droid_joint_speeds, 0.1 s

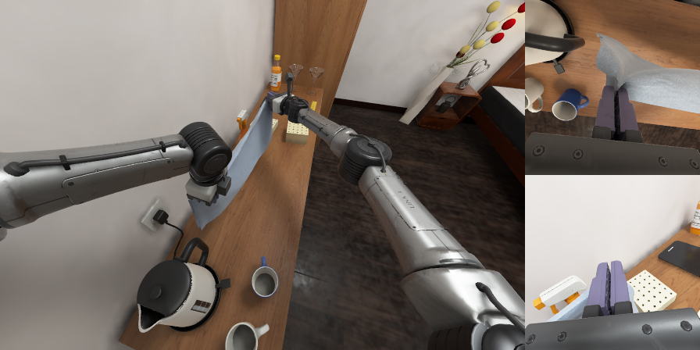R joints 80 34 -84 32 1 7 -97, 856 -445 1095, 99 9 -10, 9 -100 1, 2. L joints 119 4 -114 93 110 -75 124, 495 -39 1107, 14 13 -98, 69 -72 0, 3. Torso joints 350. Base. Head -30 52. Camera 225 -38 1493, 53 -31 -79, -50 -87 0

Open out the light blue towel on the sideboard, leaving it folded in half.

[0.00, 0.00, 0.00, 0.00, 0.00, 0.00, 0.00, 1.00, 0.00, 0.00, 0.00, 0.00, 0.00, 0.00, 0.00, 1.00, 0.000, 0.000, 0.000, 0.00, 0.00, 0.00]
